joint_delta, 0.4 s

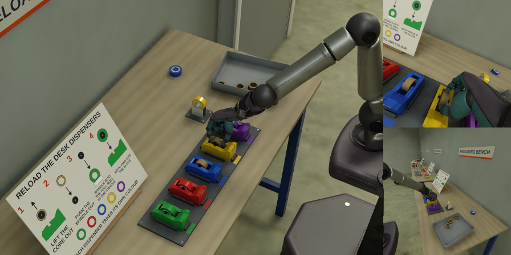R joints -18 19 23 107 -54 22 88, 494 314 61, 2 31 -95, 100 -1 2, 17, tips 15 24 124, 16 69 125, 7 44 65, -10 40 58, -21 40 52. Torso joints 565. Base. Camera -68 1479 1440, 34 -61 -72, -87 -49 0

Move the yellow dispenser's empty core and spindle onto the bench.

R626470600427692581269485t501511498i501489498m500501498r500500500l500500500 B500500500
